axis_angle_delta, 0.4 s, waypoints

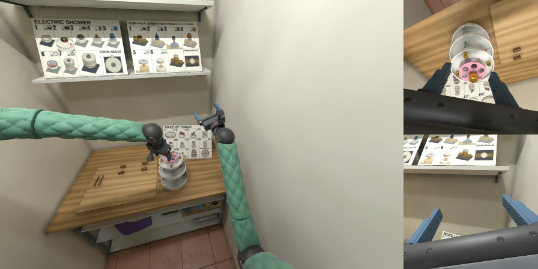R 816 47 1395, 85 48 24, 42 -87 26, 110. L 661 268 1173, 27 1 -96, 29 95 9, 70. Base. Camera 151 13 1715, 80 6 -59, 8 -100 0

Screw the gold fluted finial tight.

done
